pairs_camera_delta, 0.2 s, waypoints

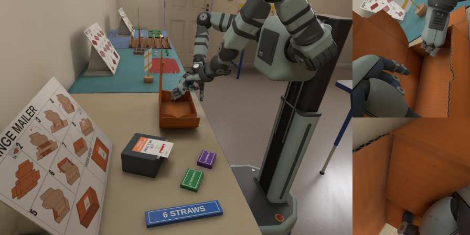R -32 -101 1154, -84 45 29, 0 54 -84, 0, tips 12 31 91, 16 42 91, 5 38 52, -8 36 47. L 69 -101 970, -15 80 58, 70 49 -51, 60, tips 13 10 103, 13 -89 104, 6 -37 62, -9 -34 55. Base. Camera 1318, 4 -87 -50

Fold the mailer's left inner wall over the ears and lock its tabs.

R: position x=-1 y=+5 z=+5 rotation rx=+0.5 ry=-0.1 rz=+0.1 thumb thumb_x=+6 thumb_y=+24 thumb_z=-18 index index_x=+5 index_y=-20 index_z=-19 middle middle_x=+0 middle_y=+0 middle_z=+0 ring ring_x=+0 ring_y=-1 ring_z=+0 | L: position x=-8 y=-11 z=-37 rotation rx=+1.6 ry=+5.6 rz=+4.5 grip=+1 thumb thumb_x=+0 thumb_y=+0 thumb_z=+0 index index_x=+0 index_y=+0 index_z=+0 middle middle_x=+0 middle_y=+0 middle_z=-1 ring ring_x=+0 ring_y=+0 ring_z=+0 | base forward=+0 left=+0 turn_left=+0.0
